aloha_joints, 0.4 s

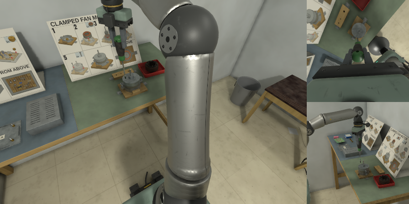R joints 30 22 38 67 -13 95 -125, 556 -45 261, 0 1 -100, -77 -64 0, 31. Torso joints 329. Base. Camera 2 112 540, 59 -33 -74, -48 -88 0
[0.528, 0.392, 0.667, 1.176, -0.234, 1.651, -2.184, 0.28, 0.329, 0.000, 0.000, 0.000]

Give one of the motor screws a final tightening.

[0.541, 0.453, 0.789, 1.128, -0.317, 1.675, -2.809, 0.21, 0.329, 0.000, 0.000, 0.000]
